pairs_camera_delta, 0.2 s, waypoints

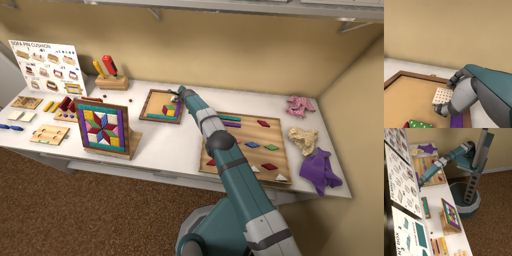R -107 -196 971, -55 28 79, 31 -81 50, 35, tips 15 12 124, 15 81 126, 6 44 74. Base. Head 46 58. Camera 754, 0 -53 -85

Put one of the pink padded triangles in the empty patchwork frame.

position x=+9 y=-6 z=-24 rotation rx=-0.3 ry=+0.9 rz=-1.4 grip=-5 thumb thumb_x=+0 thumb_y=+4 thumb_z=+0 index index_x=+0 index_y=-4 index_z=+0 middle middle_x=+0 middle_y=+0 middle_z=-1 | base forward=+0 left=+0 turn_left=+0.0
